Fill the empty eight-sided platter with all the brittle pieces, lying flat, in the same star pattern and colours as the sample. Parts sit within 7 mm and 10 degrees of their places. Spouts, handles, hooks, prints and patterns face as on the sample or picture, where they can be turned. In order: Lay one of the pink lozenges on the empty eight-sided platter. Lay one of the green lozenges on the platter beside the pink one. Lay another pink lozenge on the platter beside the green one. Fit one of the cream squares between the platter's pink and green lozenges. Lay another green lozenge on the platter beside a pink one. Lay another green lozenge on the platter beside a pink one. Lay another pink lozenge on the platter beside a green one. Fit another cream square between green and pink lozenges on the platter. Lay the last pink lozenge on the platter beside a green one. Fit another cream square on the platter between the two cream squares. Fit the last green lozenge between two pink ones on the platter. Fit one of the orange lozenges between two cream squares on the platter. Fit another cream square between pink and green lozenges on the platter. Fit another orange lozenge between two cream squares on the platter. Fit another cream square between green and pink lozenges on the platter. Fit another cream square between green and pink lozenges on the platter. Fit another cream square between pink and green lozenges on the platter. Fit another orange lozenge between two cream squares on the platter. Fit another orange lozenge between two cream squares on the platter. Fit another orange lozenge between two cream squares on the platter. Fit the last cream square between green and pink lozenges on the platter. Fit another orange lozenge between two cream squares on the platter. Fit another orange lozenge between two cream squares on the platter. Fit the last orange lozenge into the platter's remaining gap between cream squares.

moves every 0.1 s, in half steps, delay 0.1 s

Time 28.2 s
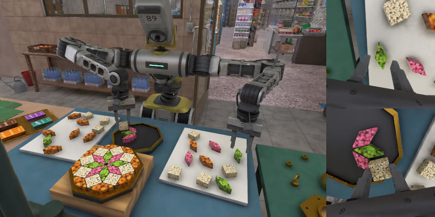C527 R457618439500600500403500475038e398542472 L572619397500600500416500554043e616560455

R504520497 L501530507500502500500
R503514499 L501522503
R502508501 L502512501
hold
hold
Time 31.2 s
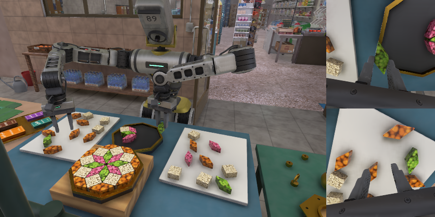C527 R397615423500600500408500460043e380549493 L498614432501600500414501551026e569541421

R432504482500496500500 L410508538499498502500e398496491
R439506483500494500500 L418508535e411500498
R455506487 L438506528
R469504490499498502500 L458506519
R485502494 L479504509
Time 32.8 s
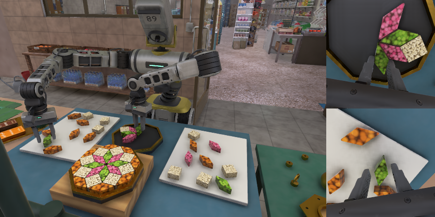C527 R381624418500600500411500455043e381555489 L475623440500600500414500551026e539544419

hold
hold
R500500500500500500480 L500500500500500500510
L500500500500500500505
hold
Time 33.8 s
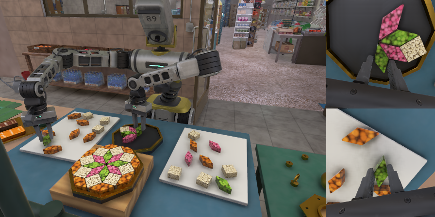C527 R381621418500600500411500455026e381555489 L475622440500600500414500551034e539543419

R530466500500504500500e504476500 L532464470
R557478499500506500500 L548478457500498500500
R584488500500506500500 L556490450500498500500
R602492500500506500500 L558494447501498498500
R606492500500506500500 L558494447501496498500
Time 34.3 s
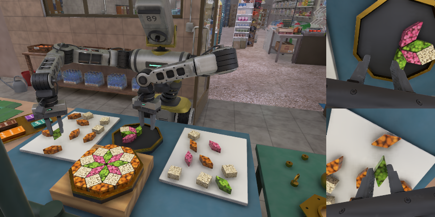C527 R396614418500600500409500459026e382549489 L486615430500600500413500550043e553541419

R608492501500506500500 L556496446
R611492500501506498500e530480464 L556498446500498500500e560502511
R609492499501508498500 L558500447500498500500
R608492501500508500500 L558500447
R608490501500506500500 L558502447498498499500
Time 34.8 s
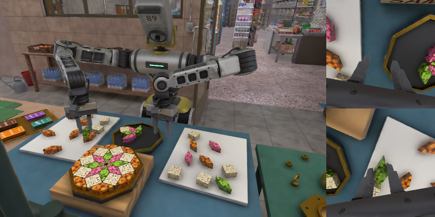C527 R427612418500600500406500465026e389545480 L502614415500600500412500548043e570542421

R609490499501506498500 L558504447500496500500
R609490499501506498500 L558504447500496500500
R608492501500506500500 L557506449
R604500501500506500500e567488459 L554506450498498499500
R595514501500506500500 L550506452
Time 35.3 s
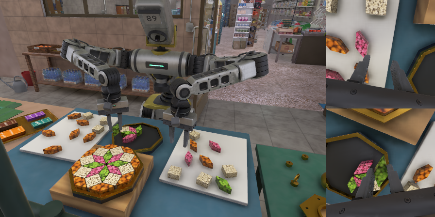C527 R460610418500600500404500471026e408541465 L519615398500600500411500545043e584547426

R574528501500506500500 L538506463500498500500
R550536500 L527506476
R525524500499502497500 L513502489
hold
hold
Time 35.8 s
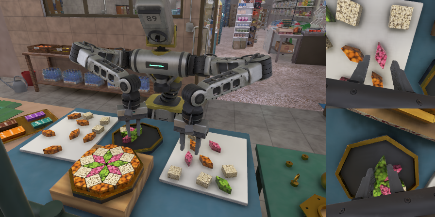C527 R472616418500600500403500475026e416543460 L525617392500600500410500544043e587549427

hold
R500512500 L501512503
R498526504 L502526508500498500500e500502500
R500532509 L502532508
R501530512 L502528505
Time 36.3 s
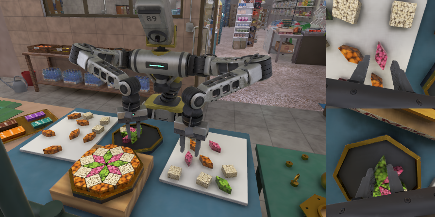C527 R472620418501600500403501474026e416545460 L525620394500600500410500544043e587549427

R501520507 L501522503
R499510502 L500512500
L500506500
R500502500
hold
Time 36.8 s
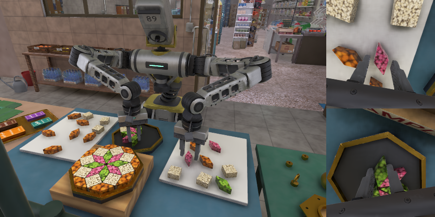C527 R472624420501600500403501474026e415547459 L526624394500600500410500544043e587551426

R500500500499500502506 L500500500500500500480
hold
hold
hold
R500498500 L500496500
R499484502 L500478500
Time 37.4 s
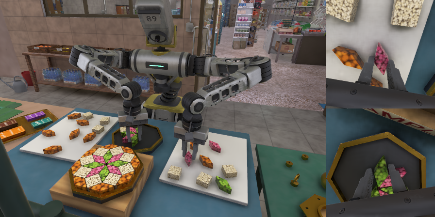C527 R472624420500600500403500474032e416547459 L526624394500600500410500544026e587551427

R495468504500500500523 L497462501500502500500
R481462519500504500500 L490460510500512500500
R463466535501508498500 L480468521500522500500
R447476549501512498500 L461480538500528500500
R437488559500512500500 L445490552500532500500
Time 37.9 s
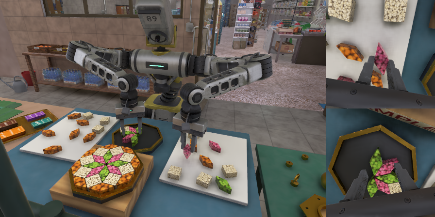C527 R467616424500600500403500477055e410542464 L523616396500600500414500551026e587548427

R435494563502512501500e438482553 L435492563500536500500
R435496563502512501500e439484558 L429494569500536500500
R436498561500510500500e439492563 L428496571500536500500
R435500563500510500500 L428500571500536500500
R435504563502512501500 L429502569500536500500e428486482
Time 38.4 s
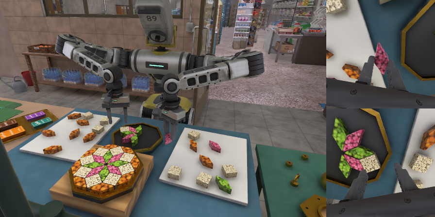C527 R448614442501600499401500489055e389538484 L504614416500600499438501579026e572544421

R436506561502512501500 L428504568502534501500e424488485
R437506559502512501500 L430506567502534501500
R441506555502510501500 L438506562500534500500
R455506542500508500500 L452506547500530500500
R472506528500506500500 L467506532502522501500
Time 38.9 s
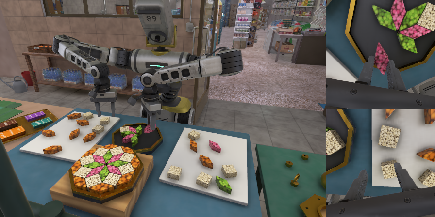C527 R433616458500600500400500499055e378542501 L487615433501600499465501594026e555542419

R486502513 L483504516
L495502504500502500500
R500500500
L501500498
hold
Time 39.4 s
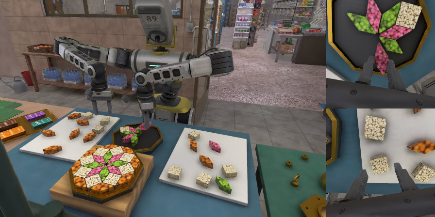C527 R429616461500600500400500502055e376544507 L483616437501600500474500597026e550543418

hold
R502512501 L498512499
R502522501500498500500e503500490 L498526499
R502528501 L496532495
R502526501500498500500 L490528493
R501520503 L493520496
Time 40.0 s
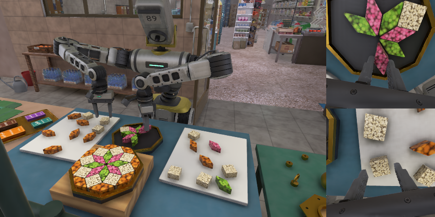C527 R429620462500600500400500501055e376545506 L482621436501600500474500597026e548545418

R500510500 L496510498499500502500
R500504500 L500504500
hold
hold
R500500500500500500480 L500500500500500500506
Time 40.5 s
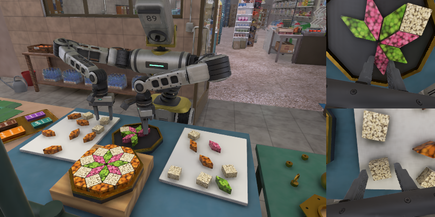C527 R429623462500600500400500500055e376546505 L481624436500600500474500597026e547547417

hold
hold
hold
R500496500 L500498500
R500480500 L503484499500502500500
R503462499 L508468498500504500511
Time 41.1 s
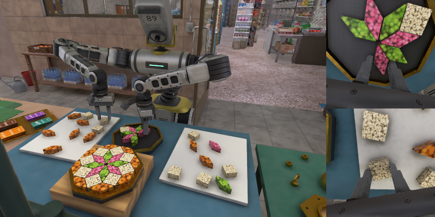C527 R429623462500600500400500500038e376546505 L481624436500600500474500597032e547547417

R511460497500496500500 L528462490500514500500
R521468495500494500500 L552464483500524500500
R541480488500492500500 L575476474500528500500
R557490483500492500500 L588486470500530500500e596496520
R568496479500492500500e542472430 L594494468501530498500
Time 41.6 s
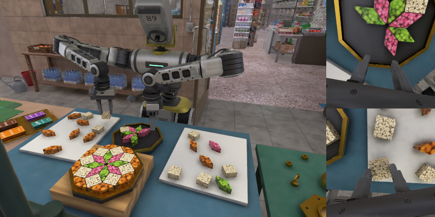C527 R434615460500600500400500496038e378541502 L492615432499600499490501599043e561544419

R572496480500490500500 L594494468501530498500
R573496478500490500500 L594496468500532500500
R573496478500490500500 L594498468500532500500
R573498478498492499500 L594502468501530498500
R573502478498492499500 L593504470499530497500
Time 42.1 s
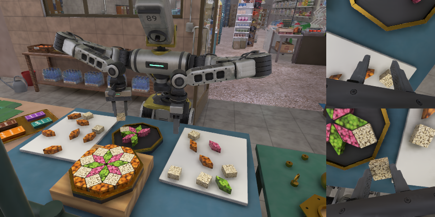C527 R454613454499600500401500487038e391536482 L518614423499600500519500598043e589548428

R573504478500490500500e565494446 L592504468498532499500
R573504478501490498500e567496452 L592506468500532500500
R570504479500490500500 L588508470500532500500
R564504482500492500500 L582508474499530497500
R550504486498494499500 L564506478499524497500
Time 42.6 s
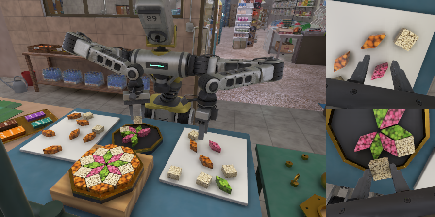C527 R474615448499600500402500479038e409535467 L543615414499600500547501588043e609556444

R532504490498494499500 L542506484500520500500
R516502495 L520504492
hold
hold
hold
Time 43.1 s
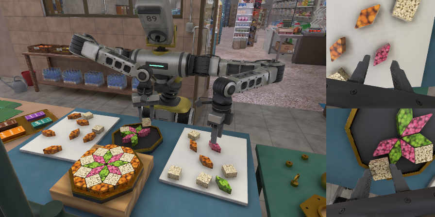C527 R482615445500600500403500475038e416536463 L553617410499600500559500581043e614559451

L500500500
R500502500 L502502501
R499514497 L503512499
R497526496 L504524497500502500500
R496526495 L504530497
R497520496 L504530500
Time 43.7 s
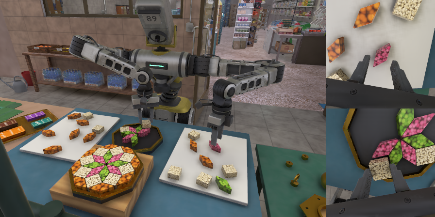C527 R482618445500600500403500475038e416538462 L554619410500600500560500580043e614560451

R498514499 L503520499
R500508500 L500512500
R500504500
hold
hold
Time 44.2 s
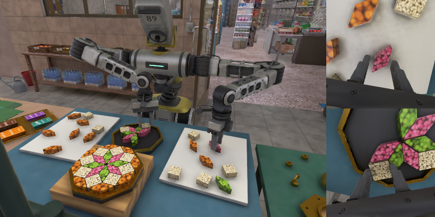C527 R481622445500600500403500475038e417540461 L554624410500600500560500580043e614561451

R500498500500500500510 L500500500500500500480
R500498500500500500505
hold
hold
R500498500 L500496500
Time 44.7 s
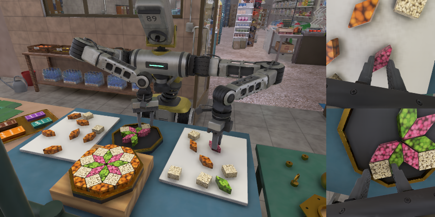C527 R481622445500600500403500475043e417539461 L554624410500600500560500580026e614561451

R497484501500498500500 L500480500
R492470502500496500512 L498462499
R469470511500492500500 L487460502
R443478522500486500500 L470468505500498500500e485478481
R420484530501482498500 L444480507501496498500
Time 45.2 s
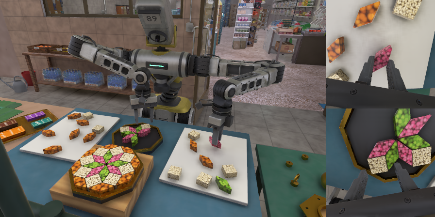C527 R478617446500600500404500471055e413537464 L553618410499600500560501580026e613560450

R406490536502480501500 L420488510501496498500
R399494537502480501500 L405494513500496500500
R399494537500480500500e414508588 L398494513499496502500
R401496538500480500500e421512596 L397494515500496500500e421468435
R401498538502480501500e428522602 L398496513500496500500e414470440
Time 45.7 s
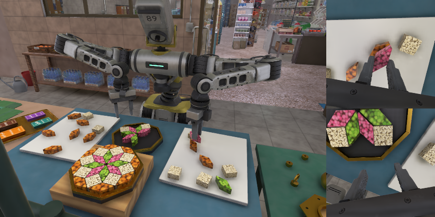C527 R450614456501600500412500452055e385539489 L529614414500600500556500583026e595550432

R399500537502480501500e435530608 L397498511499496502500e410476448
R399502537499480502500e445538616 L396502512501496503500
R400506539499480502500e456548621 L398504513500496500500
R401508538502480501500e468554619 L398506513500496500500
R402508534502480501500e484552611 L400506513
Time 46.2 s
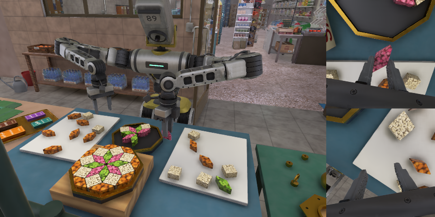C527 R426614466500600500422500438055e373547515 L503614417501600500553500585026e573546421

R411508532501480503500 L409508513499496502500
R430506524499484502500 L431506511
R450506517500488500500 L452504504499498502500
R476504507 L477504501
hold
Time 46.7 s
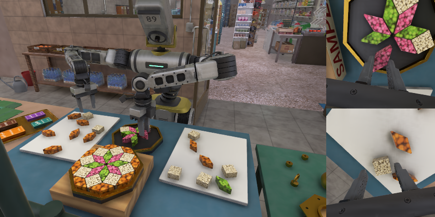C527 R405616474501600500433500426055e372560539 L481616420500600500551500586026e552546418

R500500500
hold
L500502500
R496510503 L500514500
R494522506 L501526503
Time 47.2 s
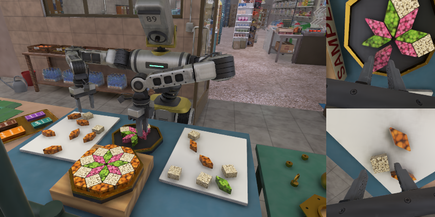C527 R404617475500600500433500426055e372561540 L480616420500600500551501586026e551546417

R494526506500502500500 L497530505
R496526503 L495530509
R497520501 L494520506
R500510500 L498510504
R500504500 L500504500
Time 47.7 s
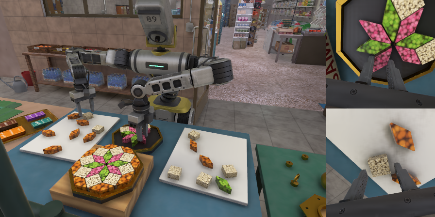C527 R403623476500600500433500426055e372563541 L480623422500600500551500586026e549550417

hold
hold
R500500500500500500480 L500500500500500500506
hold
hold
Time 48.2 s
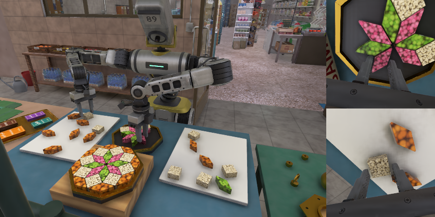C527 R403623476500600500433500426038e372563541 L480624422500600500551501586032e549550417

hold
R500496500 L500498500
R500480500 L501484498
R503462499 L507468495500500500511
R511460497499498502500 L524462481
R523468492500496500500 L545464463e546480507
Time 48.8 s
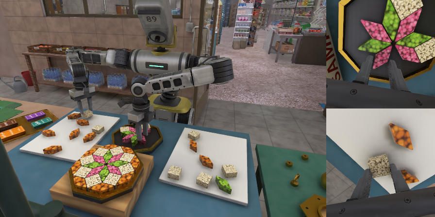C527 R403619476500600500433500426038e372562541 L480620421500600500550501586034e551549417

R543480482502494501500 L563474445
R562490474502494501500 L575486436
R572494468500494500500 L581494432
R577494466498494499500 L579494433
R580494468498494499500 L579494433
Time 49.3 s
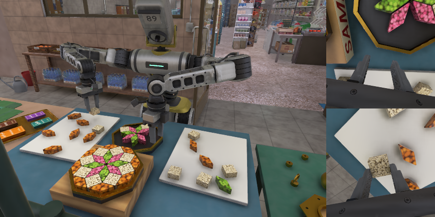C527 R418614469499600500437500422038e372551521 L500614404499600500551501586043e571548420

R580496468501492498500 L579496433
R580498465501492498500 L580500434e542506515
R580498465500494500500 L579502433e535506514
R579500467498494499500 L579502433e531506514
R579502467498494499500 L580504431
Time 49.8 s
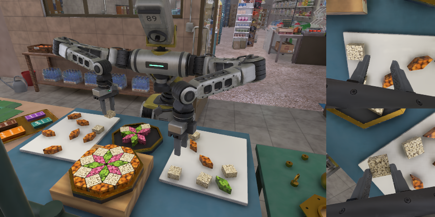C527 R438613460499600501442500419038e379543498 L519613388499600500551500586043e581550424

R579504467500494500500 L580506431
R580506465500492500500 L579508433
R576506468499492497500 L575508436
R570506471499494497500 L568506441
R552506478500496500500 L553506456
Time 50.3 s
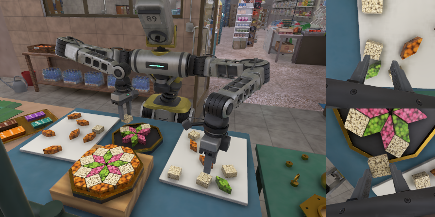C527 R460614451500600500447500415038e395541476 L541615369499600500550500586043e586553425

R535504485500496500500 L537506470
R518502492 L517504484
hold
hold
L500500500
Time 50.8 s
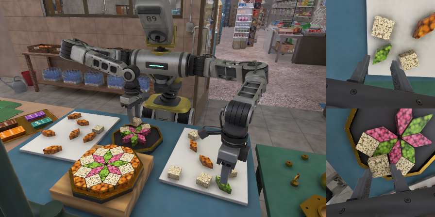C527 R468615447500600500449500414038e402541469 L549616361500600500551500586043e585555424

R497502501e502494501 L500502500
R495514502 L499512502500508500500
R489526503 L496522503500514500500
R493526501 L496528503500514500500
R499520497 L498526504500510500500
